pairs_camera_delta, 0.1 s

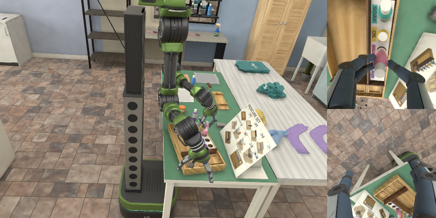R 140 283 1018, -7 83 56, -89 -31 35, 126, tips 0 -75 146, 12 74 147, -12 74 147. L 284 107 1511, -9 83 55, 98 -4 22, 23, tips 0 20 145, 12 -21 146, -12 -20 147. Base. Camera 1866, 7 -83 -56

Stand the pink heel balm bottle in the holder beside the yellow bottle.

R: position x=+0 y=+0 z=+0 rotation rx=-0.1 ry=+0.0 rz=+0.0 | L: position x=+0 y=+1 z=+2 rotation rx=+0.0 ry=+0.0 rz=+0.4 grip=-15 thumb thumb_x=+0 thumb_y=-12 thumb_z=-4 index index_x=+0 index_y=+10 index_z=-3 middle middle_x=+0 middle_y=+10 middle_z=-3 | base forward=+0 left=+0 turn_left=+0.0
